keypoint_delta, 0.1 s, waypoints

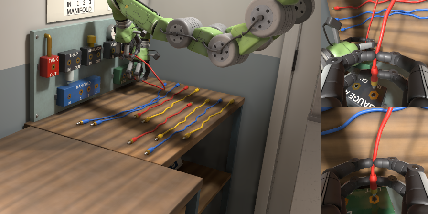R -53 537 1880, -4 99 -10, -45 -10 -89, 0, tips 18 -9 130, 18 6 130, -18 9 128, -18 -14 129. L -82 409 1792, 20 89 40, -41 45 -79, 0, tips 18 9 130, 18 -5 130, -18 -11 129, -18 12 128. Base. Camera 589, 3 32 95, 100 -9 0

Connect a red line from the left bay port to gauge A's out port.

R490500506495500500495500500t500519485i500472476m500475482r500528480 L500500500498502496501498503t500481485i500527475m500527480r500474481 B500500500
